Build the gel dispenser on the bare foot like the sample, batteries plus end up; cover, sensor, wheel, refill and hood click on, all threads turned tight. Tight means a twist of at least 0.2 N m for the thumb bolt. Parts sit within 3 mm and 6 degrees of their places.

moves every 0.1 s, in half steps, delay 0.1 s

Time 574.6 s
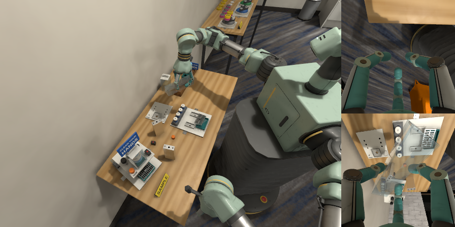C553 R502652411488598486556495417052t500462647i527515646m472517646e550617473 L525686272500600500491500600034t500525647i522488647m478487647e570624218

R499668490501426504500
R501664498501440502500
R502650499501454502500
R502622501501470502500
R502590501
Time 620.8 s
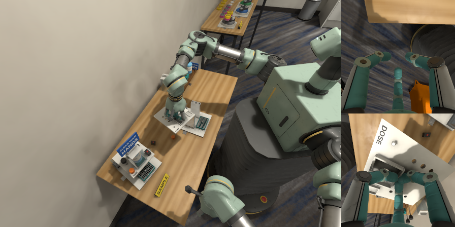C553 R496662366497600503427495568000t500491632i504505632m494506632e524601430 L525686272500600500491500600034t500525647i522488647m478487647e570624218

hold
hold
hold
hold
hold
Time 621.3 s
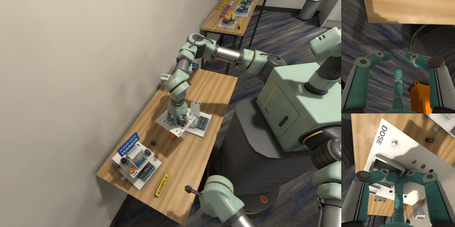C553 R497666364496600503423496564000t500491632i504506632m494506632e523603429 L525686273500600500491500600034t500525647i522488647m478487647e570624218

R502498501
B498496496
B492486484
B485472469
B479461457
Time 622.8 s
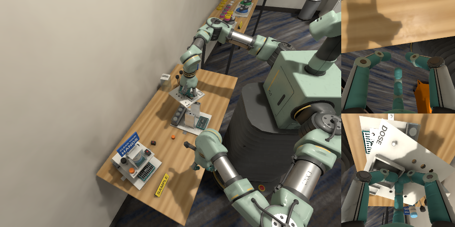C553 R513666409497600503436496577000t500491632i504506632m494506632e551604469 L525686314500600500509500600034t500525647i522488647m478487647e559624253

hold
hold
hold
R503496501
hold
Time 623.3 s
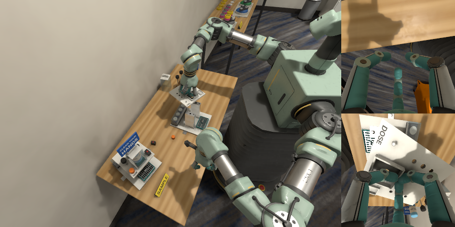C553 R513666410497600503436496577000t500491632i504506632m494506632e551604469 L525686315500600500509500600034t500525647i522488647m478487647e559624253

hold
hold
R509488495500492500500
R519482484500484500500
R540496464501466502500
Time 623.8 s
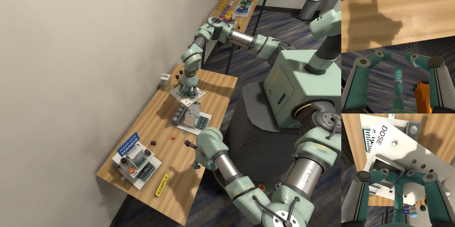C553 R514665410497600503434496575000t500491632i504506632m494506632e551603469 L525686315500600500509500600034t500525647i522488647m478487647e559624253

R559520445501454502500
R568544436501444502500
R566558436501444502500
R548560457500458500500
R527554477500476500500
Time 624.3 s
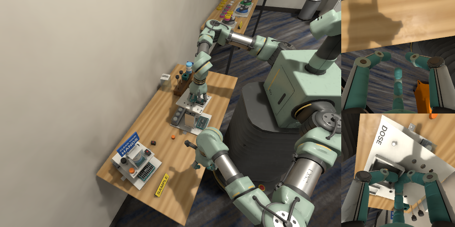C553 R525672399495600503414494550000t500491632i504506632m494506632e548605465 L525686315500600500509500600034t500525647i522488647m478487647e559624253

R512536494
R506516499500496500500
hold
R503498501
hold
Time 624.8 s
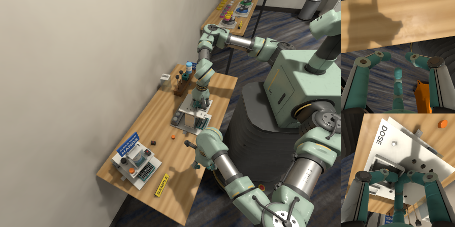C553 R527678397495600503410494544000t500491632i504506632m494506632e547609463 L525686315500600500509500600034t500525647i522488647m478487647e559624253

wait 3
R502496504
hold
R502496504
hold
hold
R502508499
R503518496
R503522496
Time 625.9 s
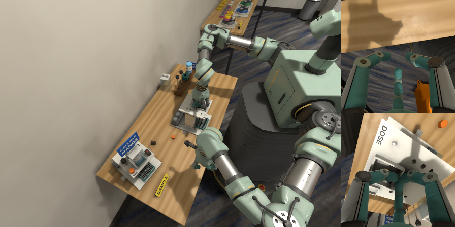C553 R526678397495600502410494544000t500491632i504506632m494506632e547609463 L525686315500600500509500600034t500525647i522488647m478487647e559624253

R502516499
R503512501
R501510502
hold
hold
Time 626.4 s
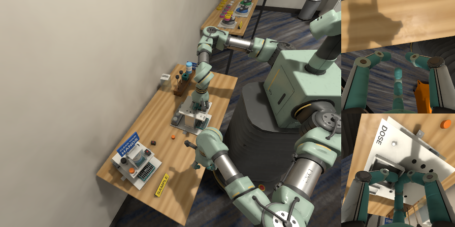C553 R526683396495600503410495544000t500491632i504506632m494506632e546612462 L525686315500600500509500600034t500525647i522488647m478487647e559624253

hold
hold
R504498503
R503502501t500518486i480486478m521486479
Rt500506496i492495494m508495494
R503500501t500499500i501500500m499500500
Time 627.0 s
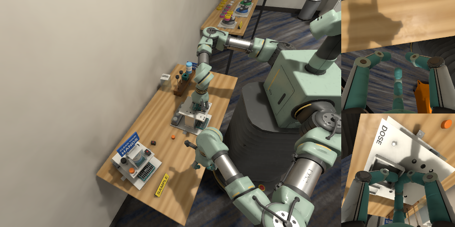C553 R526684396495600503410494544000t500491633i504506632m494506632e546613462 L525686315500600500509500600034t500525647i522488647m478487647e559624253

Rt500498500i502501500m498501500
Rt500496500i503502500m497502500
Rt500495500i503502500m497502500
Rt500493500i506502500m495502500
Rt500494500i506501500
Rt500495501m497500501
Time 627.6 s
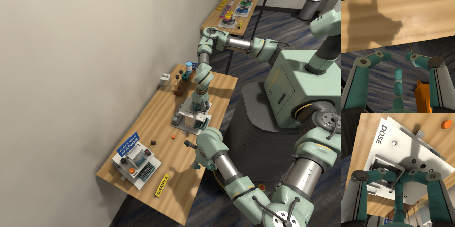C553 R526684396495600503410494544010t500486632i509508633m490508632e546613462 L525686315500600500509500600034t500525647i522488647m478487647e559624253

Rt500496501i503500500
hold
Rt500498501m499500500
R504494503t500499501
R504480503t500500501
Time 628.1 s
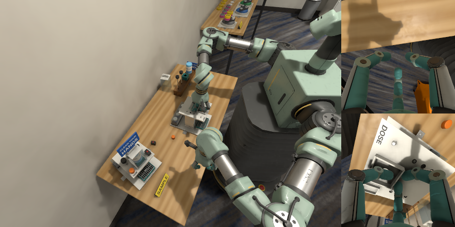C553 R526684396495600503410494544018t500481632i514508633m487508633e546613462 L525686315500600500509500600034t500525647i522488647m478487647e559624253

R503466501t500501501
R501456502t500503500
R501454502
R503466501
Rt500501500
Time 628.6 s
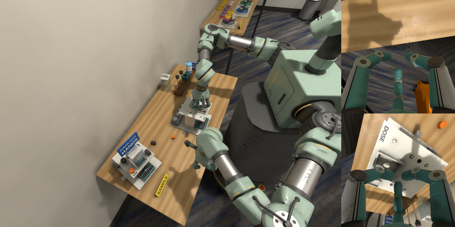C553 R526677396495600502410494544017t500483633i514508633m486508633e547609462 L525686315500600500509500600034t500525647i522488647m478487647e559624253

hold
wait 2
Rt500498502i502501502m498501502
Rt500484511i514508511m486508511
Rt500463516i535520517m465520517
Rt500446512i546526513m455526513
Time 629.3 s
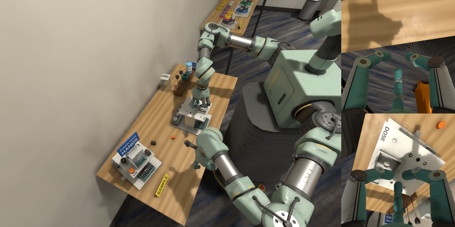C553 R526676396495600503410494544023t500480636i516510636m483510636e547607462 L525686315500600500509500600034t500525647i522488647m478487647e559624253

Rt500450503i542524504m459524504
Rt500468498i529516497m472516497
hold
Rm493504498
hold
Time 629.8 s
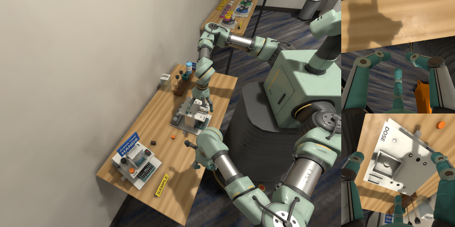C553 R526676396495600503410494544142t500419647i569539647m432540647e547607462 L525686315500600500509500600034t500525647i522488647m478487647e559624253

R502486504500502500500t500512500i492496500m507496500
R502466504500508500500t500514500i489494500m510494500
R492446524500522500500i490495500m510494500
R478434558497540499500t500507499i491495499m509495499
R462438601497560499500t500505500i490495500m509494500
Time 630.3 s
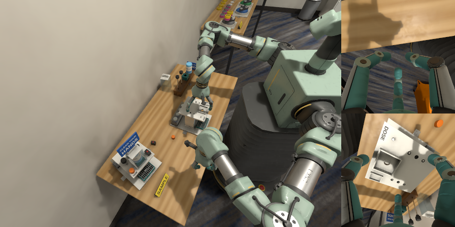C553 R526672397495600503412494547124t500431647i561535647m439535647e547605463 L525686315500600500509500600034t500525647i522488647m478487647e559624253

R447454633496576497500t500505500i490494500m510494500e546492584
R440468653496586497500t500505500i490494500m510494500e547508586
R437478661496590497500t500506500i490494500m510494500e549508581
R436480664497592499500t500507500i490494500m510494500e546508571
R437480665499592498500t500508500i490494500m510494500e541506558
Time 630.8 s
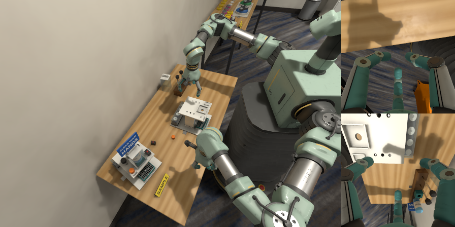C553 R516663422498600502446497584097t500439647i547527647m453527647e557603479 L525686315500600500509500600034t500525647i522488647m478487647e559624253

R439480665497594499500t500509500i490494500m510494500
R438482663497594499500t500509500i490494500m510494500
R443500651498586501500t500508500i490494500m511494500
R451528627498574501500t500511500i489494500m511494500
R466554592500556500500t500512500i491495500m510495500
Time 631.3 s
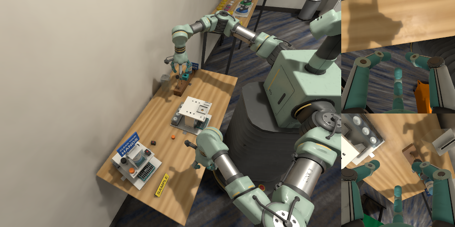C553 R503660455500600500509500600067t500452647i533519647m467519647e564604489 L525686315500600500509500600034t500525647i522488647m478487647e559624253

R482564552501534502500t500512500i495497500m505497500
R493554522501518502500t500513500i497498500m503498500
R500532504t500505499i494496498m506496498
Rt500515494i479488490m520488490
Rt500503499i497498499m503498499
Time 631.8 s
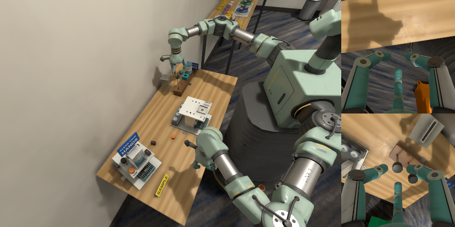C553 R498671467500600500534500594041t500469647i524513647m476513647e565611491 L525686315500600500509500600034t500525647i522488647m478487647e559624253

Rt500512496i490494495m511494495
Rt500497503i511507505m489507505
hold
Rm490506504
hold
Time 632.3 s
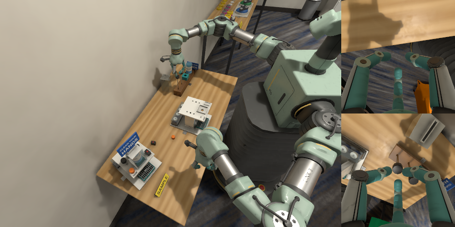C553 R498671466500600500535500594029t500475646i519511645m481511645e565611491 L525686315500600500509500600034t500525647i522488647m478487647e559624253

R503498496
hold
hold
hold
hold
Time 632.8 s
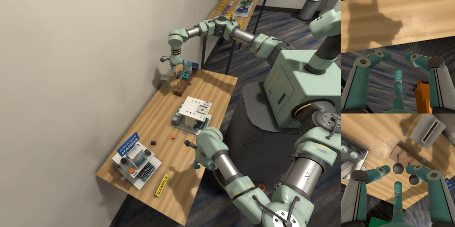C553 R498671466500600500534500594037t500473647i523513647m477513646e565611491 L525686315500600500509500600034t500525647i522488647m478487647e559624253

R503512501
R503526501
R503538501502500499500
R500538500t500504500i497498500m503498500
R502528499t500505500i496497500m504498500
Rt500505500i496497500m504498500
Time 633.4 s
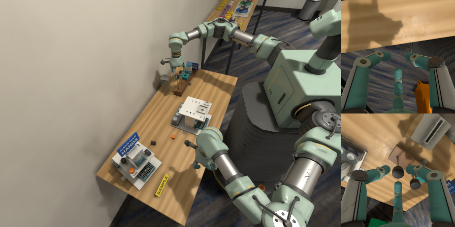C553 R498677466500600500534500594036t500474647i523513647m477513646e564614491 L525686315500600500509500600034t500525647i522488647m478487647e559624253

Rt500505500i496497500m504498500
Rt500505500i496498500m504497500
Rt500505500i495498500m504497500
Rt500501500i499500500m500499500
Rt500508496i490494494m510494494
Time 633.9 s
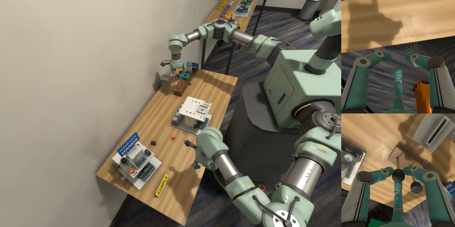C553 R498679466500600500534500594024t500481647i518510647m482510647e564615491 L525686315500600500509500600034t500525647i522488647m478487647e559624253

Rt500515492i480488488m520489488
Rt500521488i474484482m527485482
R502494499i475485483
R502476499m525486484
R502452499t500519490
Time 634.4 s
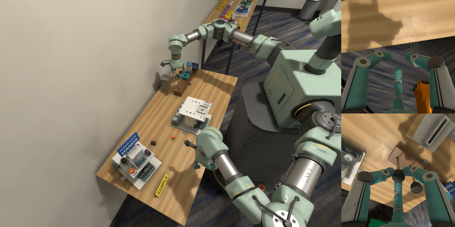C553 R498679466500600500534500594020t500483646i516509646m484510646e564615491 L525686315500600500509500600034t500525647i522488647m478487647e559624253

R503430501500498500500m524486484
R504412498500494500500
R504390495500482500500
R506372486500468500500
R515370450500446500500
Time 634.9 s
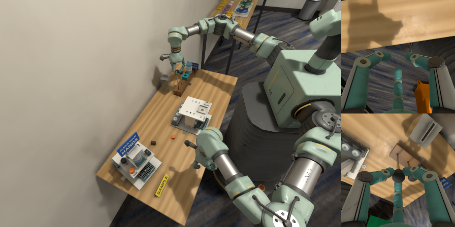C553 R498666466500600500531500595020t500483646i516509646m484510646e565608490 L525686315500600500509500600034t500525647i522488647m478487647e559624253

R525380408500426500500
R534406370500412500500
R540428346500406500500
R542444334500404500500
R543450331500404500500
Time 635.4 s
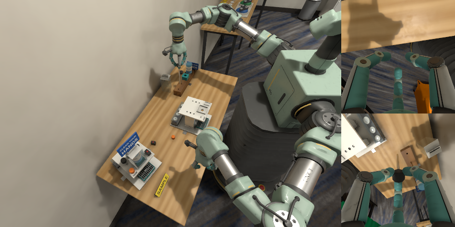C553 R502644448500600500482500598020t500483646i516509646m484510646e563593483 L525686315500600500509500600034t500525647i522488647m478487647e559624253

R545452330499404498500
R545452330499406498500e461466403
R545452330499406498500
R544458333500408500500
R538488352498418501500
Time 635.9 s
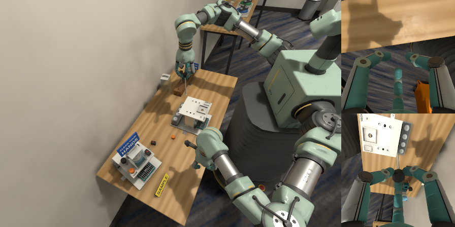C553 R510634413500600501424500566020t500483646i516509646m484510646e556584465 L525686315500600500509500600034t500525647i522488647m478487647e559624253

R533522377498432501500
R522548421497454499500
R512556462499472498500
R506542490
hold
